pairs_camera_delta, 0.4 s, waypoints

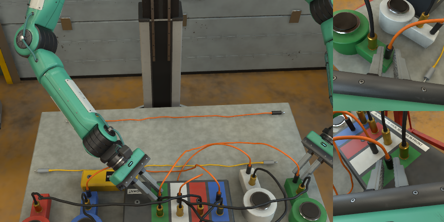R -30 224 1148, 72 69 7, -54 62 -57, 18. L 395 185 1244, -66 75 3, -61 -57 55, 18. Base. Camera 1108, 0 -68 -73

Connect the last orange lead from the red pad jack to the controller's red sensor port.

R: position x=-55 y=-114 z=-10 rotation rx=+4.7 ry=-17.1 rz=+7.5 grip=+3 | L: position x=+22 y=-93 z=-17 rotation rx=+6.3 ry=+16.0 rz=-8.0 grip=+3 | base forward=+0 left=+0 turn_left=+0.0
